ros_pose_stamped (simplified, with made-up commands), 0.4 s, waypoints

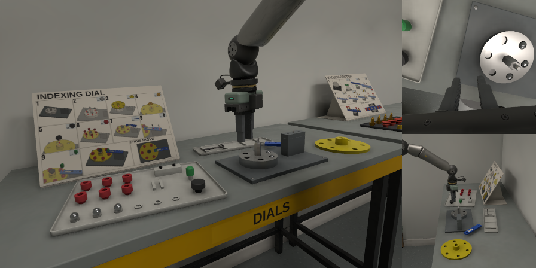R 222 -473 114, 0 0 -100, -95 -32 0, 26. Camera 587 10 260, -42 -88 -22, -89 44 -6
pose: {position: {x: 0.2224, y: -0.4725, z: 0.1143}, orientation: {x: 0.812, y: -0.583, z: -0.003, w: 0.001}}
gripper: {position: 0.0260}

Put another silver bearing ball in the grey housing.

pose: {position: {x: 0.3380, y: -0.4706, z: 0.1211}, orientation: {x: 0.860, y: -0.510, z: -0.002, w: -0.002}}
